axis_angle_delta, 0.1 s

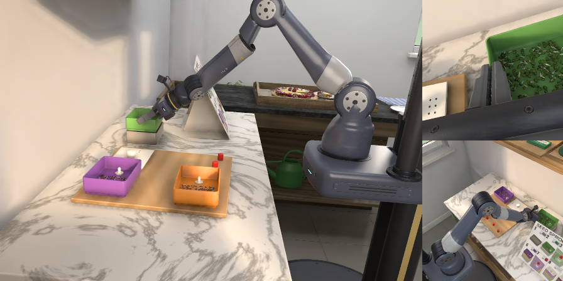R 728 -121 88, 82 1 -57, 1 -100 1, 3. Base. Camera 441 1132 466, 3 -95 -33, -100 -5 7

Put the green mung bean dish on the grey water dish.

position: 0.0 0.0 -0.6; rotation: -0.99 -0.13 -0.03 0.2; gripper: 0.0
base: 0.0 0.0 0.0
